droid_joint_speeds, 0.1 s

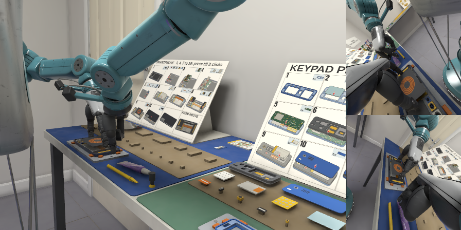R joints 87 45 -128 132 13 -42 69, 312 -100 41, 0 0 -100, 58 82 0, 0, tips 21 44 80, 17 47 124, 6 44 74. L joints 42 35 -67 114 61 -60 -25, 329 36 32, 0 0 -100, -1 100 0, 56, tips 15 2 125, 15 -94 126, 6 -44 71. Torso joints 335. Base. Camera 24 -680 252, 61 77 -19, 78 -62 4

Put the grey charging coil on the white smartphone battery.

[0.00, 0.00, 0.00, 0.00, 0.00, 0.00, 0.00, 1.00, 0.000, 0.000, 0.000, 0.000, 0.000, 0.000, 0.000, 0.000, 0.000, 0.01, -0.01, -0.01, -0.08, 0.13, 0.03, -0.17, 0.57, 0.000, 0.000, 0.000, 0.000, 0.000, 0.000, 0.000, 0.000, 0.000, 0.000, 0.000, 0.000, 0.00]
